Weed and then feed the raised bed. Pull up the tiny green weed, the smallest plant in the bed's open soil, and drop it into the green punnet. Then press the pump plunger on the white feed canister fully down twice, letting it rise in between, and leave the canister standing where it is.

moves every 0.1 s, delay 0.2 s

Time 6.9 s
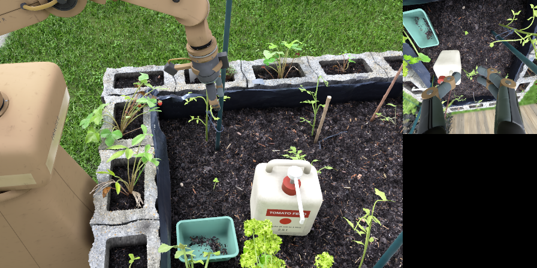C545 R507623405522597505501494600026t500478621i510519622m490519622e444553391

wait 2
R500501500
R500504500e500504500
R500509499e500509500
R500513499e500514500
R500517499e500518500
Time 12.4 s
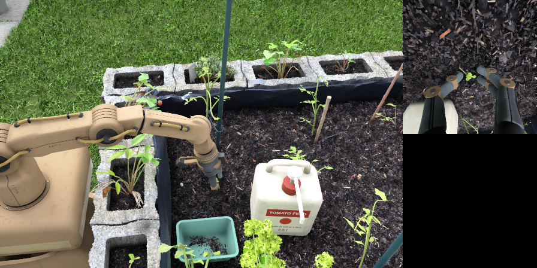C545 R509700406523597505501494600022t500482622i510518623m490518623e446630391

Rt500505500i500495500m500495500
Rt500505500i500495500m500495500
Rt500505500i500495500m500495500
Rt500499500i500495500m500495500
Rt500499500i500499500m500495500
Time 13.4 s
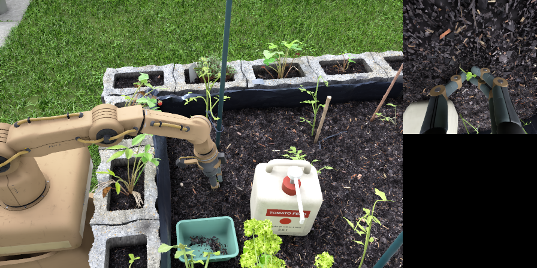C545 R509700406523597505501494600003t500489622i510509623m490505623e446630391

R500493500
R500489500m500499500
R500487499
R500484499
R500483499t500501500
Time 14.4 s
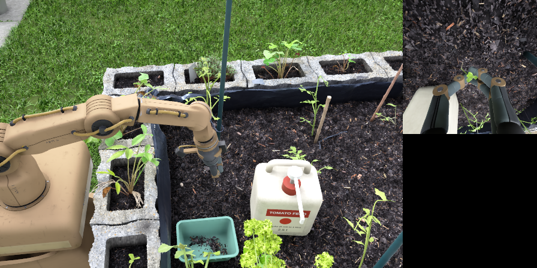C545 R509688406523597505501494600000t500494621i510504622m490504622e445623391

hold
hold
R499492491499500500500
R498483481499499501500
R496478470498498501500
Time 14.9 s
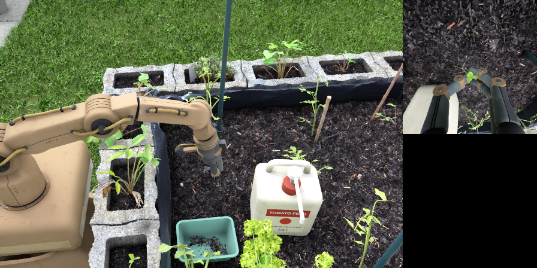C545 R509686405523597505501495600000t500494621i510504622m490504622e445621390

R495478461497497502500
R495481455497497502500
R495487452497497502500
R495492450496497502500t500501499i500499500m500499499
R494497450496497502500t500502499m500498499
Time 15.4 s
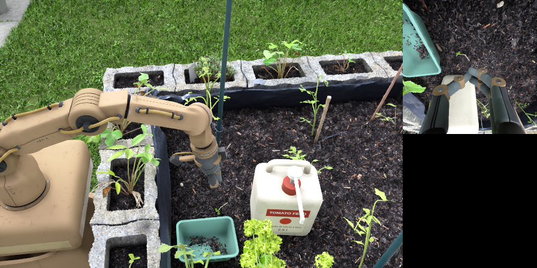C545 R506676384520598502496499600000t500494621i510504622m490504622e443612380

R494502450496497502500i500498500
R495509453497497503500t500502499
R497524465498498503500
R498538479498499503500
R499538490t500500501i500501500m500500501
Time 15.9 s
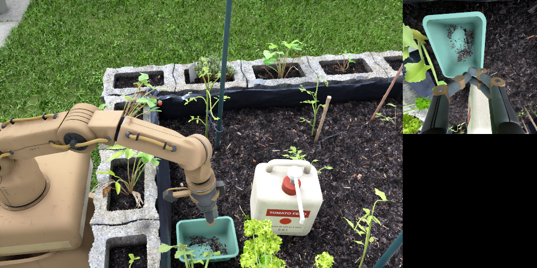C545 R504680359515599498490503599000t500495620i510503622m490504622e443615369

R500530497500500501500i500501500m500500501
R500519500i500500499m500499500
R500510500t500503498i500497499m500497498
R500504500t500504498
Rm500497499
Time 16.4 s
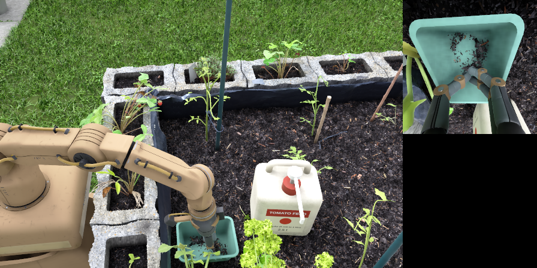C545 R503694357513599498490504599000t500495621i510504622m490504623e446623368

Rt500501500i500499500m500499500
hold
R500497500t500499500i500501500m500501500
R502487503501500497500t500489503i500511503m500512503
R505477508502501493500t500473504i500530503m500530503
R510469517503502489500t500463502i500535502m500535502
R517469527504502486500i500533499m500533499
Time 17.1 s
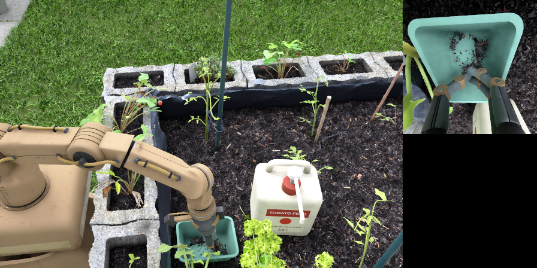C545 R504691358517599499490503599002t500491622i510508623m490508624e444617368

R523481535504501484500t500479497i500522497
R527497539505501484500i500512498
R529511538505502484500
R528520534504502485500
R521522525503501489500t500499500
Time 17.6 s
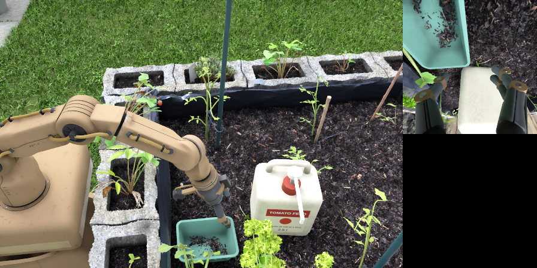C545 R516681375542591504494498600075t500455622i510545623m490544624e443612376

R514519515503500493500m500501499
R508512507502500496500
R503506502
hold
hold
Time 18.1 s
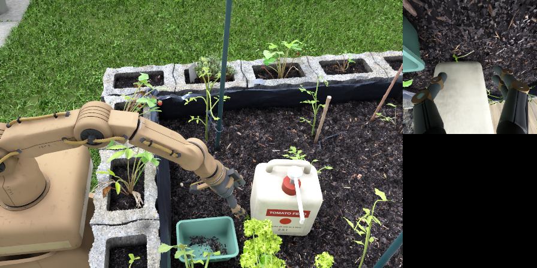C545 R524690385555583507495495600078t500453622i510546623m490545623e446619380

hold
hold
R500501499
R502508500501501500500
R504515500502502500500
R506519500502503500500
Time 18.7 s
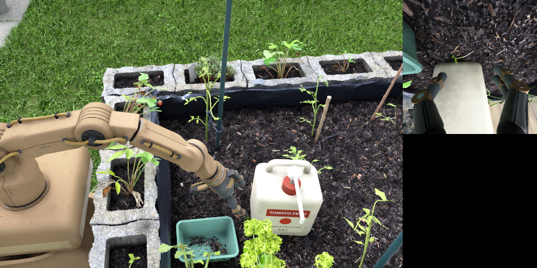C545 R525692385555583507495495600078t500453622i510546623m490546623e446620380

R507519500502503500500
R506514501
R504509501501499500500
R502505501
R501502501
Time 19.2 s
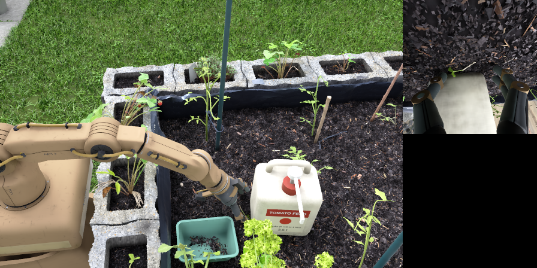C545 R528700385555583508498492600078t500453622i510546623m490546623e448631380

R501500503501499501500
R500500506501498501500
R498500507501497501500
R497500508502496501500t500503501
R495500509502496501500
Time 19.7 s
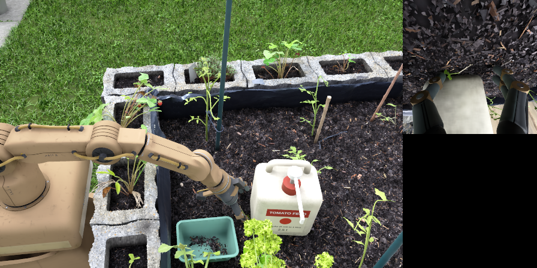C545 R527700388554584510496491600080t500451622i510546623m490546623e448632380

R495500509502497502500t500504501
R495500509502497502500t500504500
R495500509
R496500507501498501500t500504500
R497500505501498501500
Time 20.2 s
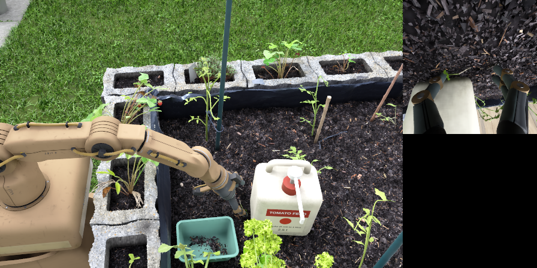C545 R525700393552584515491488599078t500453622i510546623m490546623e447629381

R498500503
R499500502
Rt500501500
hold
hold
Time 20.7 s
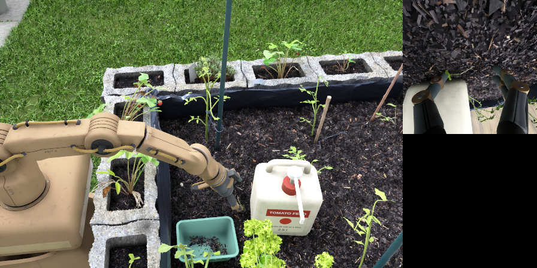C545 R524700394551585516489488599077t500454622i510546623m490546623e447628382

R500500499502501501500t500505500i500495500m500494500
R501500499t500510500i500489500m500488500
R501500499502501501500t500511500i500488500m500487500
R500500499503502501500t500509500i500488500m500487500
R500500498503502501500t500506500i500488500m500488500
R500500498503502501500t500504500i500488500m500488500
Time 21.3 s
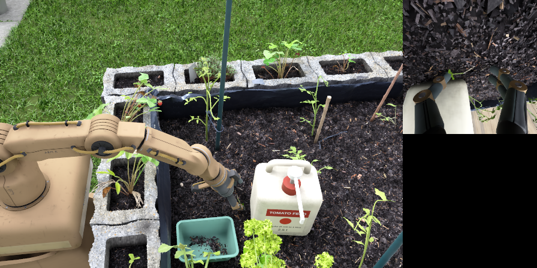C545 R524700394550585517491485598058t500463622i510536623m490535623e447629381

R501500499502502501500t500505500i500488500m500488500
R501500499502501502500t500509500i500489500m500493500
R500500499502501502500t500512500i500494500m500495500
R500500499503502501500t500512500i500496500m500496500
R500500498503502501500t500502499i500497499
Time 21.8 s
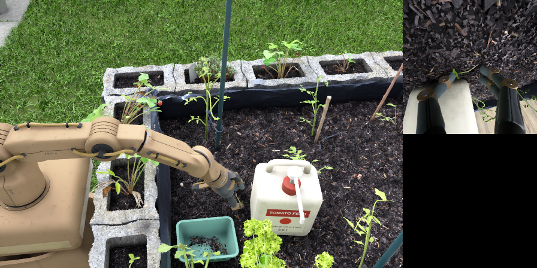C545 R524700394548585519494481598037t500469622i510522623m490521623e448631381

R500500498502502501500t500504499i500494499m500493499
R500500498502502501500t500501500i500499500m500501500
R500500499502501501500t500505500i500498500m500499500
R500500499502501501500t500500501i500502501m500502501
R500500498502502501500t500501500i500501500m500499500
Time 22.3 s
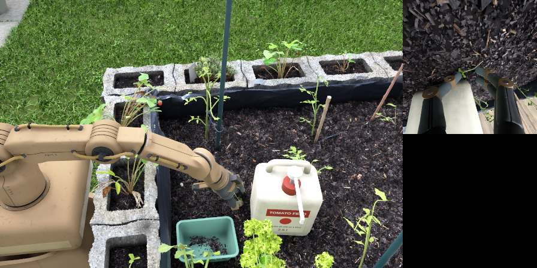C545 R524700393547586521499476597022t500480622i510516623m490516623e448632380

Rt500501500i500502500m500501500
R500501499t500501500i500501500
R499501499
R499501499
hold
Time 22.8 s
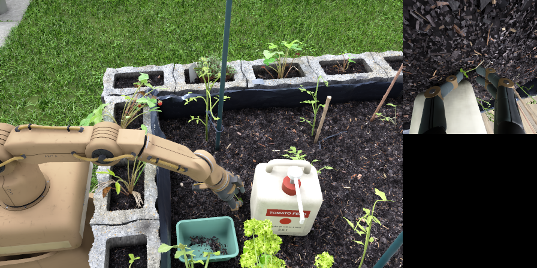C545 R524700392547586522501475597021t500482622i510517623m490517623e448632379

R499501499
hold
hold
hold
Rt500498501
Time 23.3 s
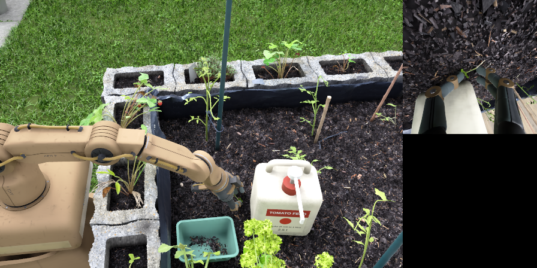C545 R524700392547586522500475597020t500483622i510517623m490518623e448631379

hold
hold
R500498499
R500496499500499500500
R499494497500493498500
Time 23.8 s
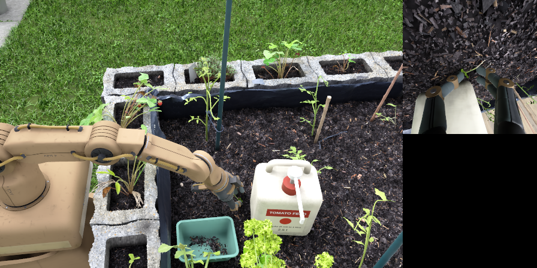C545 R524700392547586522501475597021t500482622i510517623m490518623e448631379

R498495495499487496500t500501500
R498498495498485495500t500501500
R498501496499485495500
R499504497499490497500
R500505498499495498500
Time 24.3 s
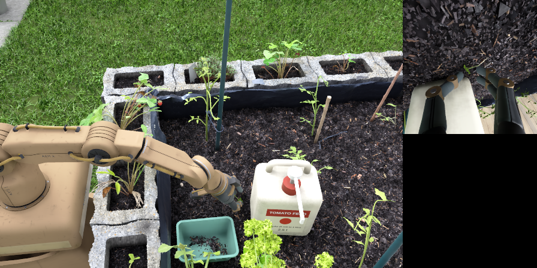C545 R523698391547583529481477595021t500482623i510517623m490518623e448629376

R500504499500498499500
R500504499
R500502500
hold
Rt500499500
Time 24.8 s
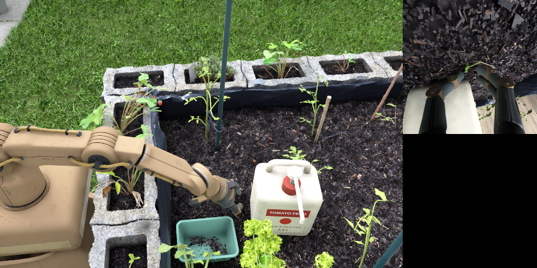C545 R523700390547582532473478594021t500482622i510517623m490518623e448632375

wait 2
R499498499
R498494499500499501500
R496493498498497503500
R493494497496496505500
R491498496495495505500
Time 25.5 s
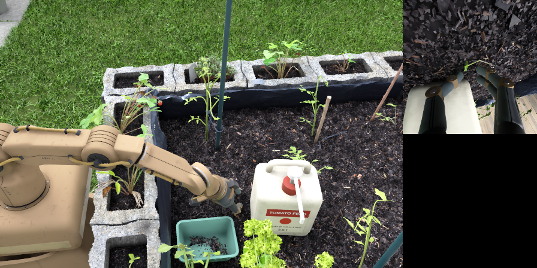C545 R522699390545583533473478594021t500482622i510517623m490518623e448630375

R492502496496496505500
R495504497498498503500
R498505499499499502500
R499505499
R500503500
